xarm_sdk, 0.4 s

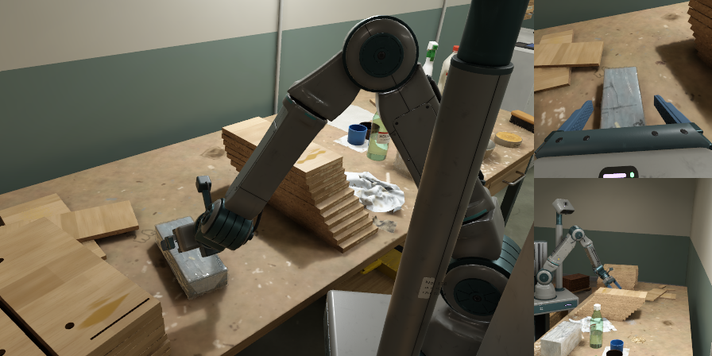R 238 506 78, 63 43 -65, 57 -82 0, 110. Camera -484 320 655, 86 4 -50, 7 -100 4
arm.set_servo_cartesian([238.2, 506.3, 77.6, 179.8, -49.6, 34.7])
arm.set_gripper_position(850)

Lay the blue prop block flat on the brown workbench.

arm.set_servo_cartesian([248.1, 517.1, 42.2, 179.8, -49.7, 35.2])
